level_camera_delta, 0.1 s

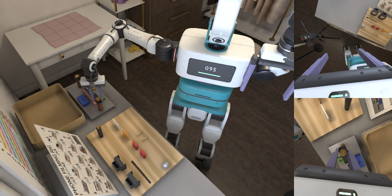R -303 926 824, 0 100 0, -99 0 -10, 36. L 398 516 490, 0 100 0, -95 0 32, 128. Base. Camera 1052, -1 75 67, 100 1 0

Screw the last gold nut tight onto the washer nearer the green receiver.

R500500500500445500500 L500500500 B500500500
